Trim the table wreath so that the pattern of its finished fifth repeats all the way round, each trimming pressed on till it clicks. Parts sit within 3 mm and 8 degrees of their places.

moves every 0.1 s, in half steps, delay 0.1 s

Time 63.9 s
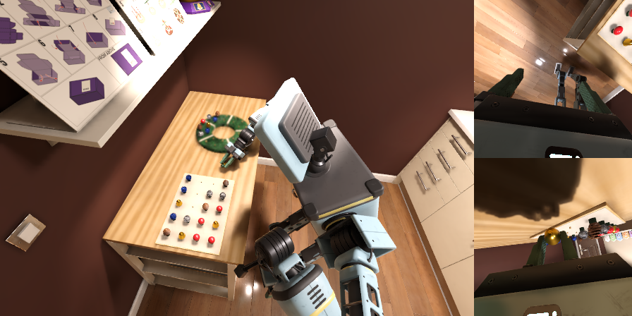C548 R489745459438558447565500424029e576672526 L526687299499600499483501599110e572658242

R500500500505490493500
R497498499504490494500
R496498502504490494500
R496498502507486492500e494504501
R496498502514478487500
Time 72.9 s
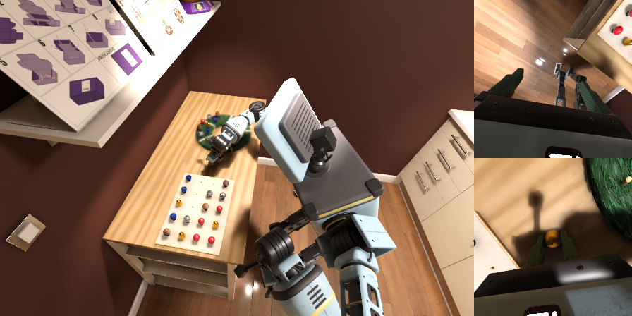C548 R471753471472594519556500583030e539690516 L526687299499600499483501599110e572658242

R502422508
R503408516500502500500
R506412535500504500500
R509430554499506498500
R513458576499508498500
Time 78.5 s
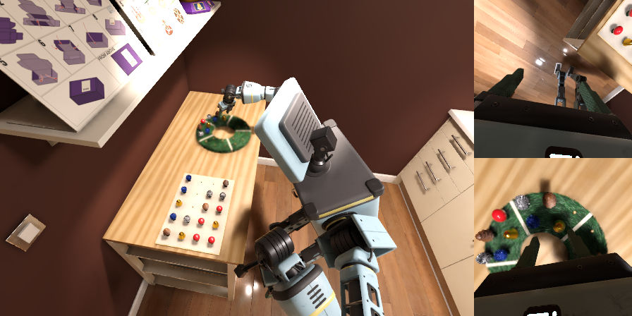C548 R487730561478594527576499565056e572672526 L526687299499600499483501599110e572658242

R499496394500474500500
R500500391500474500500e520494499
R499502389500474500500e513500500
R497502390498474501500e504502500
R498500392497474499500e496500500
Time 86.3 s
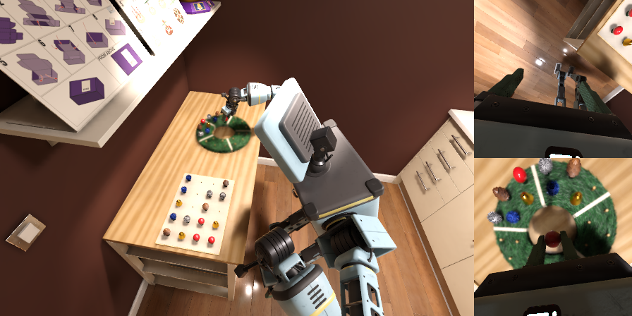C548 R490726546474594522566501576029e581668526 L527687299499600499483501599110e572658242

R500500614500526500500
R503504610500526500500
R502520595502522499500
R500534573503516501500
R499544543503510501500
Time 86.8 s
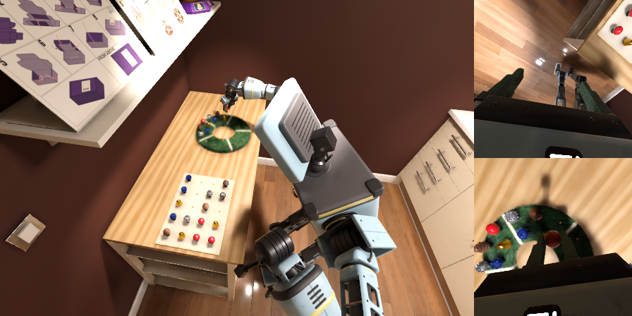C548 R492728576481594527581500558029e571671526 L526687299499600499483501599110e572658242

R499544521
R498528505500502500500
R498510501
hold
hold
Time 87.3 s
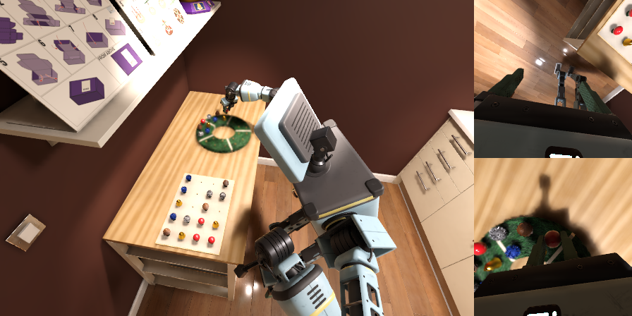C548 R491736582482594529584500554029e566674525 L526687299499600499483501599110e572658242

R501512497504500498500
R503524496505500497500
R501526497
R500522500
R500522500
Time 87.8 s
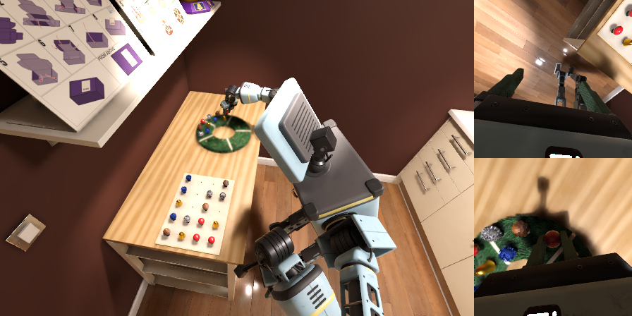C548 R492740582483594531584498554029e566674525 L526687299499600499483501599110e572658242

R500524500
R498520501
R496518502
R496520502
R496518502
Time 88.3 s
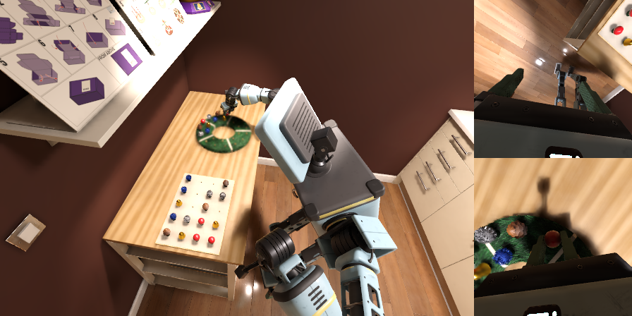C548 R492743582482593531584498554029e565675525 L527687298499600499483501599110e572658242

R498508501
R500498500
R499496498
hold
hold
R500496500500500500514
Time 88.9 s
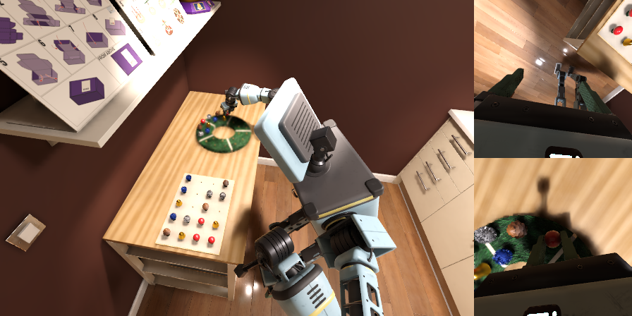C548 R492743582483593531584498554029e565674525 L526687299499600499483501599110e572658242

hold
hold
R500500500
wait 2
R500496500
R500474500
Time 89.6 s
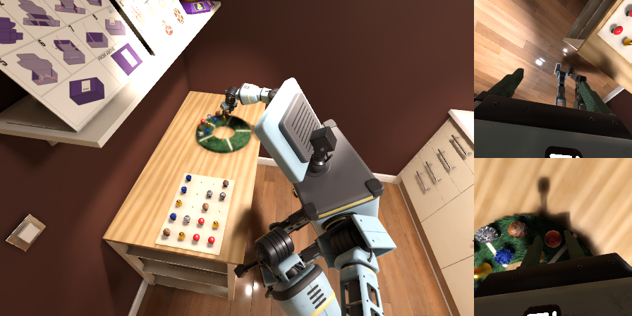C548 R492743582483593531584498554043e565674525 L526687299499600499483501599110e572658242

R501452497500498500513e513498503
R500438487499496498500
R498438472499494498500
R494452447500488500500
R490472420500484500500
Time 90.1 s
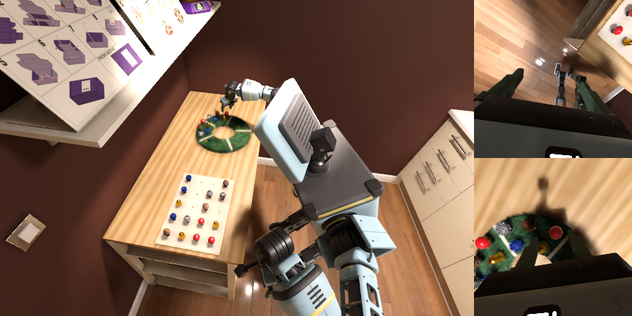C548 R491731579482594530583498556056e569673526 L527687299499600499483501599110e572658242

R489488401500480500500e534486501
R489496392500476500500e530492501
R488500390498474501500e522492500
R486502389497476499500e515494499
R486500389497476499500e504498500
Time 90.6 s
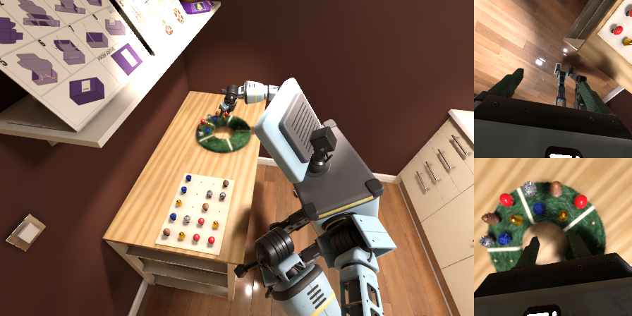C548 R488727553476594526570498571056e577669526 L527687299499600499483501599110e572658242

R486500389500476500500e496502500
R487500388500476500500e494506501
R487500388497474499500
R486500389497474499500
R488502390500476500500
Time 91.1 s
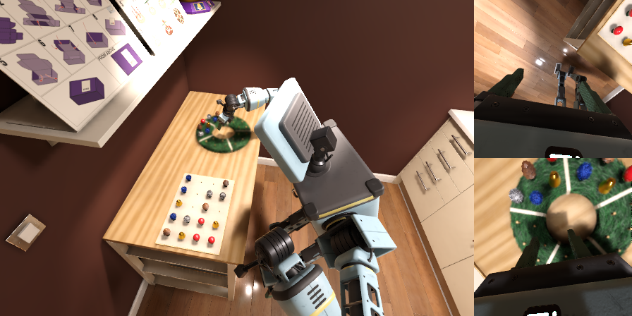C548 R485726523471594520552498585056e576670526 L527687299499600499483501599110e572657242

R487500388500476500500
R486500391497476499500
R486500389498476501500
R486498389500474500500
R488498390500474500500
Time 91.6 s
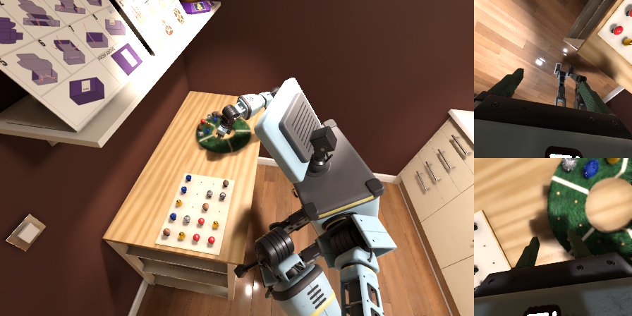C548 R481727493468594512532499595056e565673525 L527687299499600499483501599110e572658242

R488500390500476500500
R486500389500476500500
R486500389499476498500
R487500388500476500500e414528462
R487500388498476501500
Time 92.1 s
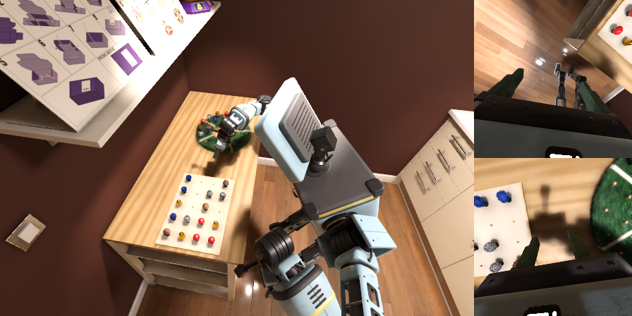C548 R478727463466594504509499600056e545682519 L526687299499600499483501599110e572658242

R486498391498474501500
R486500391500474500500
R486504389500476500500
R488510390500476500500
R488522399500478500500
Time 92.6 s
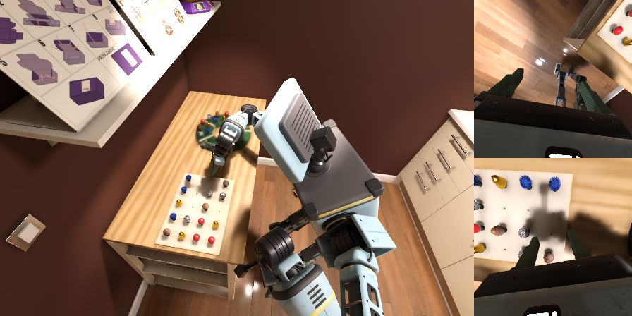C548 R475727432466594496486500599056e522689504 L526687299499600499483501599110e572658242

R490532411500480500500
R493540441498486501500
R496540469498494501500
R499526489e497506495
hold
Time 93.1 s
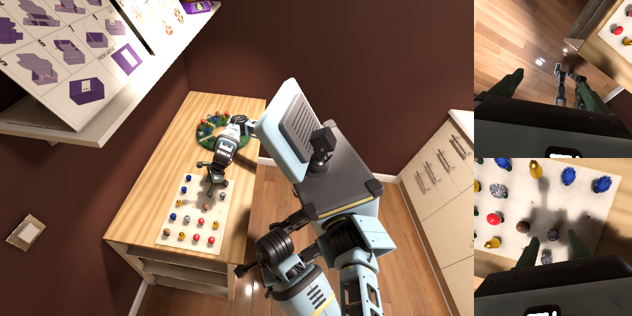C548 R472736413467594491472500596056e512696491 L526687299499600499483501599110e572658242

hold
hold
R500518500
R500538500
R500550500
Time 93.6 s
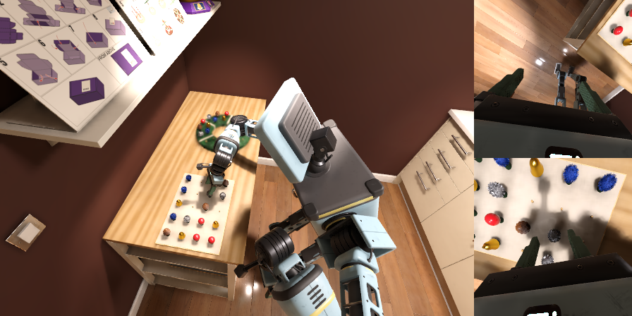C548 R472738412467594490472500596056e512696491 L527687299499600499483501599110e572658242

R500550500
R500540500500498500500
R500526500500498500460
R500514500500500500460
R500506500500500500460
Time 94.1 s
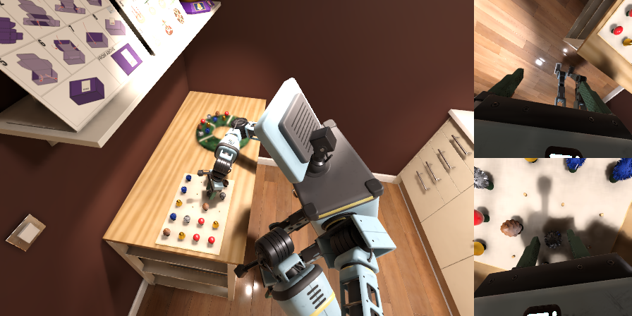C548 R473749412468594490471500596046e513701491 L526687299499600499483501599110e572658242

R500502500500500500467
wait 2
R500496500
R500474500
R501446502
R503422510500502500500
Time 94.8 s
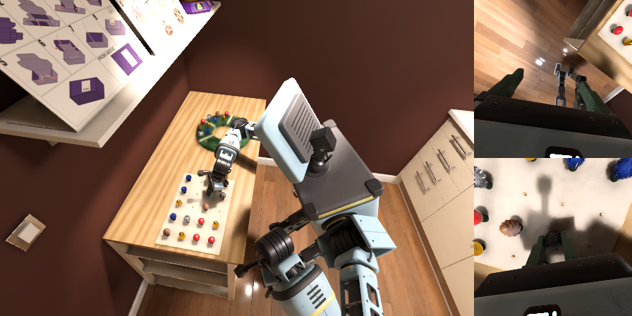C548 R473748412467594490471500596030e513700491 L526687299499600499483501599110e572658242

R506410522500506500500
R510420542500510500500
R515442562500514500500
R518470587500520500500
R520488604500526500500
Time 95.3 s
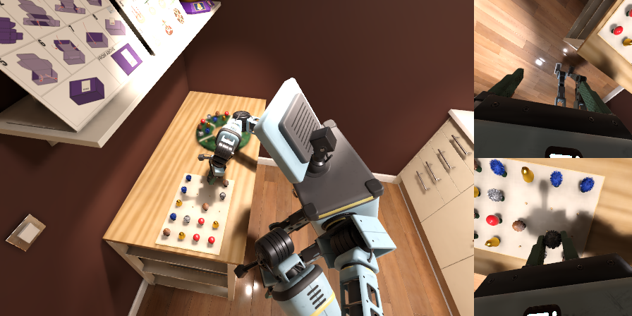C548 R474728421466594492478500598030e515691497 L526687299499600499483501599110e572658242

R523498611499528498500
R523502611499526498500
R523502611500526500500
R524502613502528499500
R524500613500528500500
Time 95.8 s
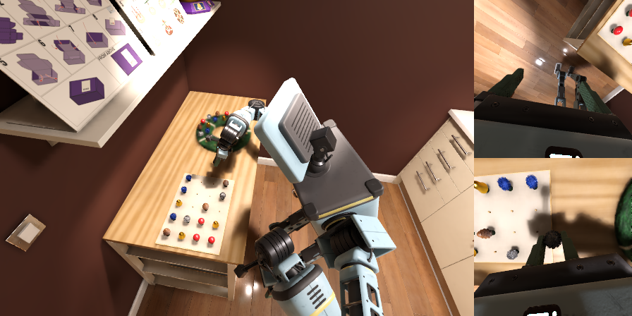C548 R480726450466594500502500600030e538685516 L526687299499600499483501599110e572658242

R523500611500526500500
R524500613500526500500
R523500611499528498500
R523502611499528498500e584464512
R524502613500526500500e581470507
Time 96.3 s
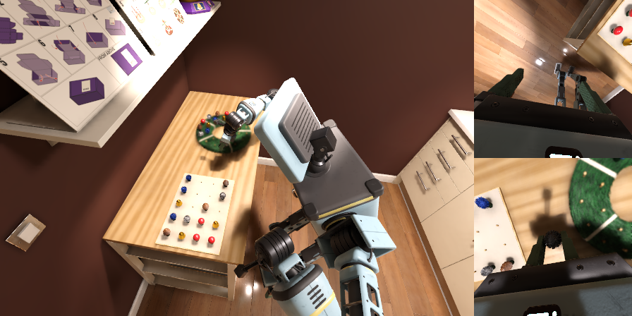C548 R487726481467594509527500596030e564674525 L527687299499600499483501599110e572658242

R524500613500526500500e572476502
R524502613500528500500
R523502611500528500500
R523500611502526499500
R524500613502526499500
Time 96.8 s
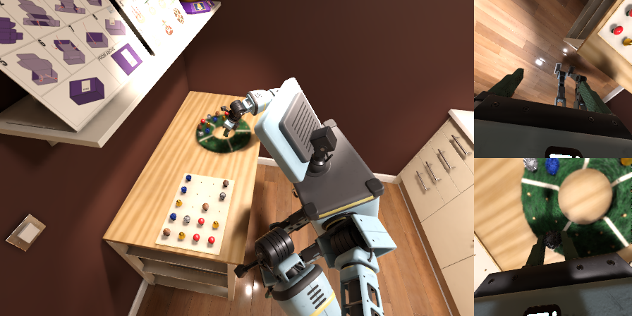C548 R493726511471594517550500586030e582667526 L527687299499600499483501599110e572658242

R524500613500528500500e531494496
R523500611500528500500e523502497
R523500611500526500500
R524502613500526500500
R523502611500526500500
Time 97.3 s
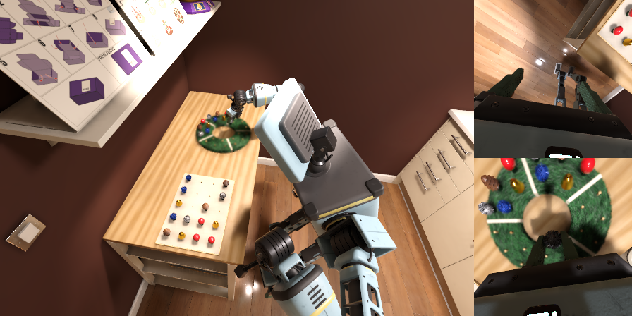C548 R499726542476594524570500571030e589665525 L527687299499600499483501599110e572658242

R523502611502526499500
R523504607502526499500e484510503
R521518592502524499500e482516504
R515534571501518502500
R508544543501510502500
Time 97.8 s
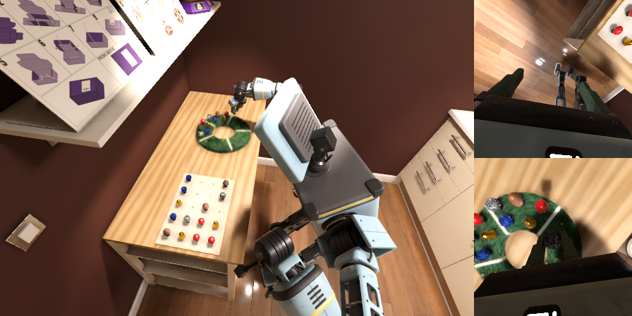C548 R506728571483594529585500552030e586666525 L526687299499600499483501599110e572658242

R503546521502504499500
R501528506502502499500
hold
hold
hold
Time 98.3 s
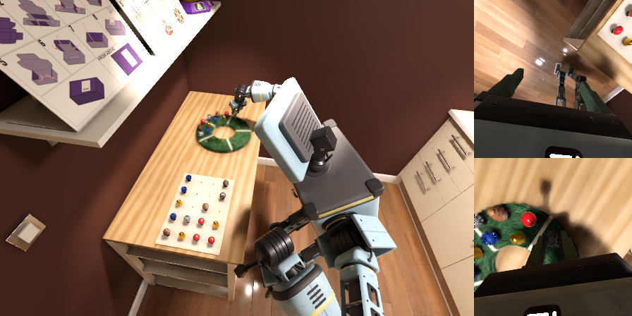C548 R507736577484594530588500548030e583668526 L526687299499600499483501599110e572658242

R500512500502500499500
R500524500504500498500
R499528498
R500524500
R500522500
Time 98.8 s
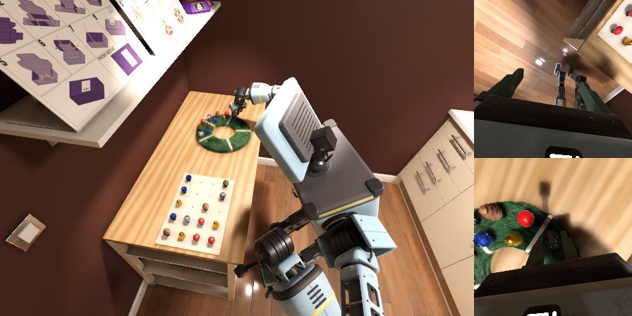C548 R507741577485594532588498548030e582668526 L526687299499600499483501599110e572657242

R500524500500500500500
R498520501
R498518501
R496518502
hold
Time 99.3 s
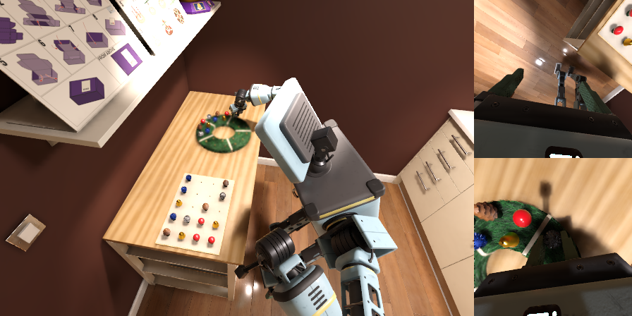C548 R507743577484593533588499548030e581668526 L527687298499600499483501599110e572657242

R498508501
R499496498
R499494498
hold
hold
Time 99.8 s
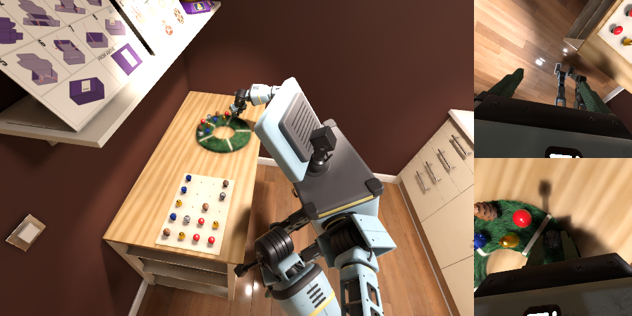C548 R507743577484594532588498548030e581668526 L526687299499600499483501599110e572658242

hold
R499494498500500500513
hold
R499496498
Re504510500
R501502502
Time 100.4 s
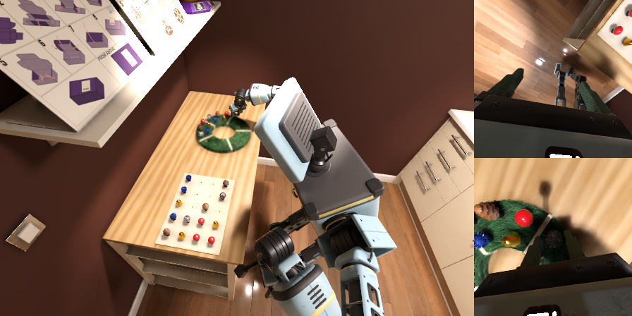C548 R507743577484593532588499548043e581668526 L527687299499600499483501599110e572657242

hold
R500496500
R502476499
R502454499500500500513
R496438491500498500500
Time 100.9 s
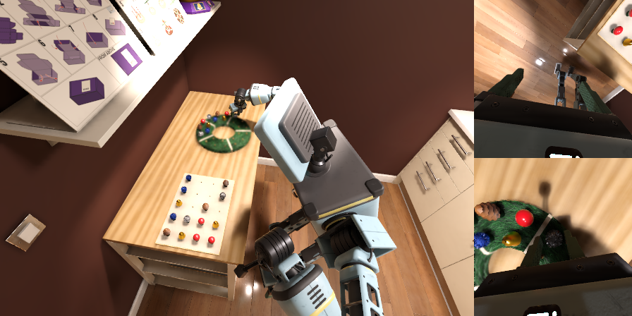C548 R507741577484594532588498548043e582669526 L526687299499600499483501599110e572658242

R489438477500494500500
R478452455500488500500
R467470434500484500500
R458486414500480500500
R454496407499478498500e492508502
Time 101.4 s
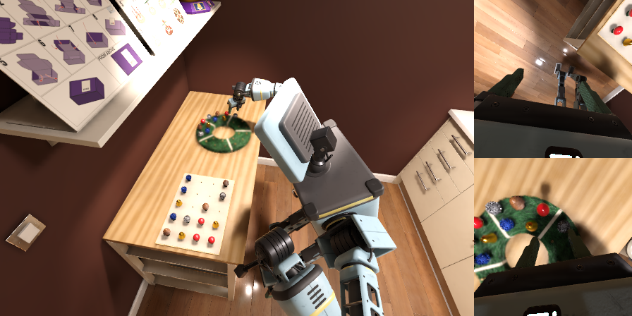C548 R503727567482593531584498555056e585666525 L527687299499600499483501599110e572658242

R452500403499478498500
R452500401500478500500
R454500402500478500500
R452498401498476501500
R452500401498476501500
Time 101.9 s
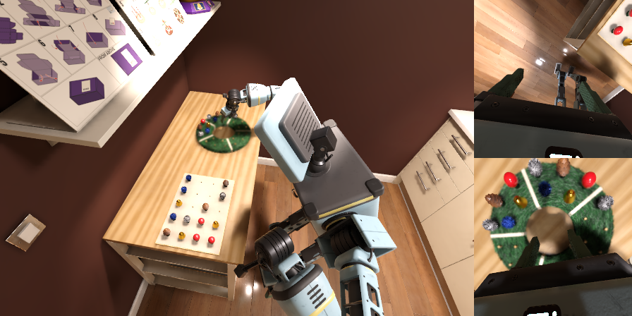C548 R490727541476594526571498571056e580667526 L526687299499600499483501599110e572658242

R452500403500478500500
R453500405500478500500
R452498403500478500500
R453498400499476498500
R453500400497476499500
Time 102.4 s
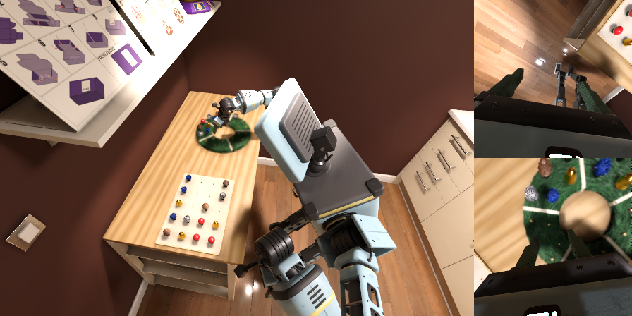C548 R477727515471594520554498584056e567672526 L526687299499600499483501599110e572658242

R452500403498478501500
R452500403500478500500
R452500403500476500500
R452498403500476500500e425524470
R452498403500478500500
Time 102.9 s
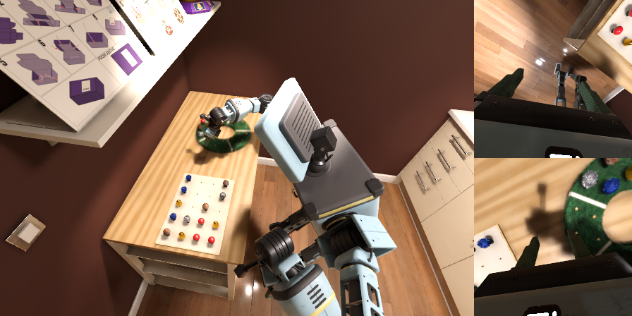C548 R465727488468594513535499594056e548681521 L526687299499600499483501599110e572658242

R451498401501478502500
R453500400498478501500
R454500402498478501500
R452504403500476500500
R453512405500476500500
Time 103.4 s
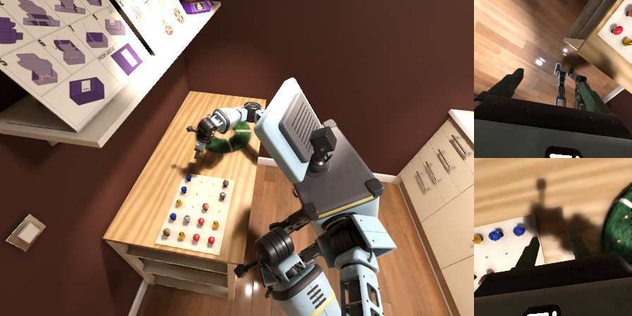C548 R452727461466594505515500599056e527687509 L526687299499600499483501599110e572658242

R459522411500480500500
R465532424500482500500
R475540450498488501500
R488540475499494503500
R496524491
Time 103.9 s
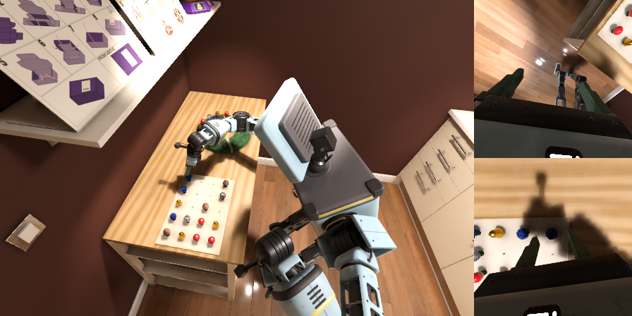C548 R442734440467594499497500600056e514693494 L526687299499600499483501599110e572658242

hold
R500500500
hold
R500504500
R500518500
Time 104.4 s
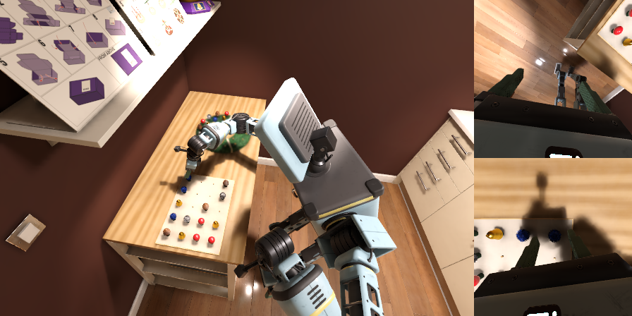C548 R441737439466594499496500600056e513694494 L526687299499600499483501599110e572658242

R502536499
R502550499
R502552499
R500540500
R499524498500500500460
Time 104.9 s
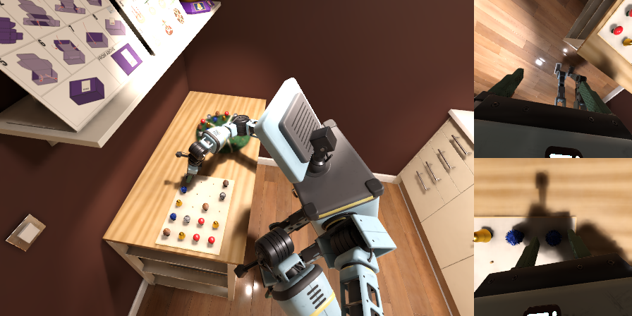C548 R442748439466594499496500600056e514698494 L526687299499600499483501599110e572658242

R500512500500500500460
R500506500500500500460
R500502500500500500460
R500502500
hold
R500496500
R500476500
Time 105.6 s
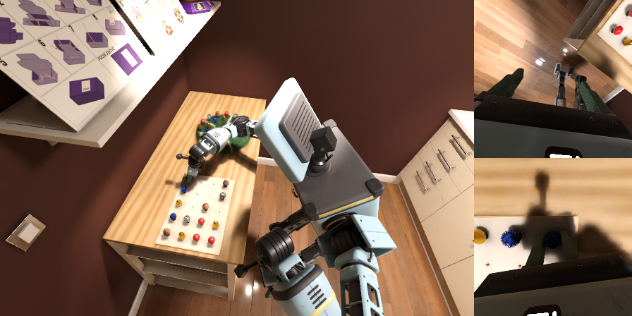C548 R442750438466594499496500600030e515699493 L527687299499600499483501599110e572658242

R501448502
R504422509500502500500
R511408517500504500500
R518418536499508498500
R527440556499512498500
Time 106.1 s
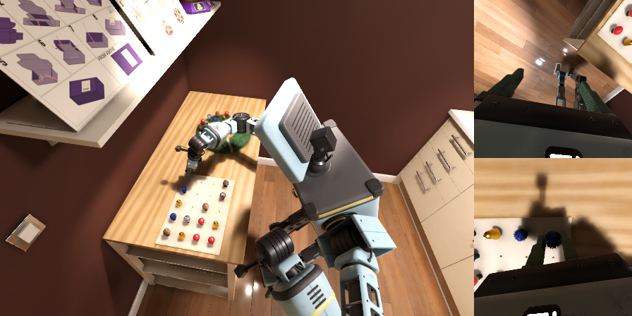C548 R443735440466594499498500600030e514693495 L526687299499600499483501599110e572658242

R537466575500518500500
R544488590500522500500
R549498601500524500500
R550502602499524498500
R549502601499524498500
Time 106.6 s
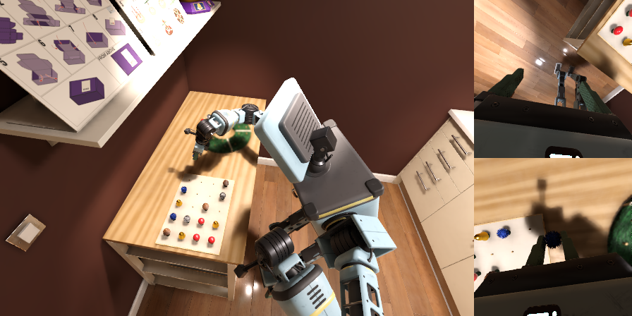C548 R453726461466594505515500599030e528688509 L526687299499600499483501599110e572658242

R549502601500526500500
R552502601502526499500
R552500601500524500500
R549500601499524498500
R550500602500524500500
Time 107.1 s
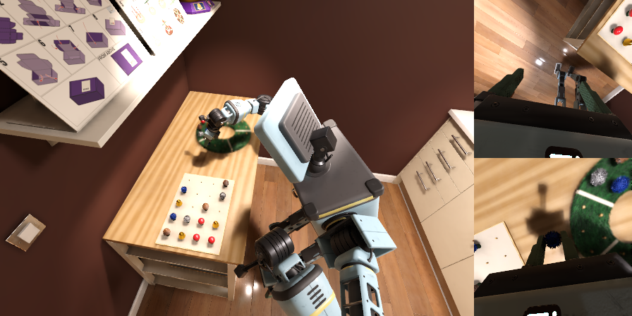C548 R466726489468594513537500593030e549680521 L526687299499600499483501599110e572658242

R550502602500524500500
R549502601500524500500e571470512
R549500601500524500500e566476508
R549500601500524500500
R551502600499526498500
